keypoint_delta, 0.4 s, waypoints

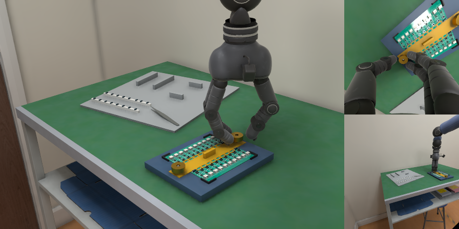R 110 364 713, 0 100 0, -100 0 1, 24, tips 0 -24 177, 15 23 179, -15 22 178. Camera 1189, -2 41 91, 100 5 0

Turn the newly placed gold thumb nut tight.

R499500503485500528517500471t500501500i500500500m500500500
